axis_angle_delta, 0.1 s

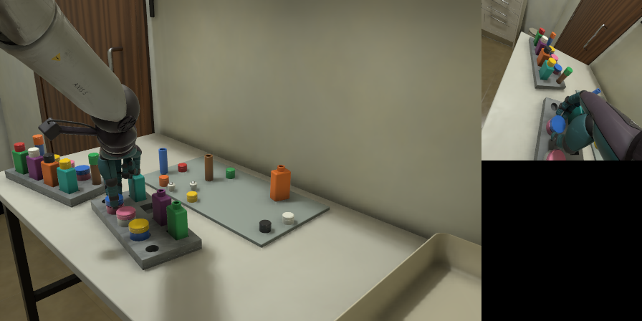R 445 118 52, -1 3 -100, 55 83 2, 32, tips 15 22 124, 24 69 125, 7 69 125, -10 43 56, -22 41 51. Base. Camera 32 -572 430, 70 61 -37, 66 -75 1

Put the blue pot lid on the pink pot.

position: 0.0 0.0 0.8; gripper: 4.6; thumb: 0.0 -0.7 0.0; index: 0.0 0.9 0.0; middle: 0.0 0.9 0.0; ring: 0.0 -0.2 0.2; little: 0.1 -0.2 0.2
base: 0.0 0.0 0.0
